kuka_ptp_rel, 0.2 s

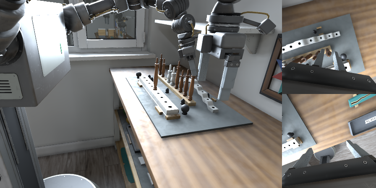R joints 130 21 -129 85 -71 39 148, 577 -248 1035, 0 0 -100, 0 -100 0, 110. L joints 113 14 -117 78 -59 12 137, 680 129 950, 32 -12 -94, -33 -94 0, 30. Torso joints 638. Base. Camera 372 -642 1187, 9 91 -41, 100 -8 3

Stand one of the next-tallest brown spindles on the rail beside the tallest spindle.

R: PTP_REL {A1 0.04, A2 0.09, A3 0.02, A4 0.11, A5 0.00, A6 -0.04, A7 0.03}
L: PTP_REL {A1 0.00, A2 -0.08, A3 0.03, A4 0.03, A5 -0.09, A6 0.03, A7 0.07}
L: GRIP(0.0)
